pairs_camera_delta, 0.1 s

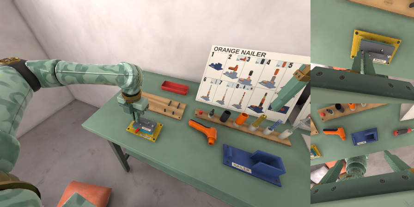R 321 17 228, 0 73 68, 92 27 -29, 110. L -85 65 500, -1 73 69, 90 30 -31, 8. Base. Head 24 43. Camera 448, 0 -73 -69

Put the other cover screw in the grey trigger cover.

R: position x=+0 y=+0 z=+0 | L: position x=+0 y=+2 z=+3 grip=-2 | base forward=+0 left=+0 turn_left=+0.0
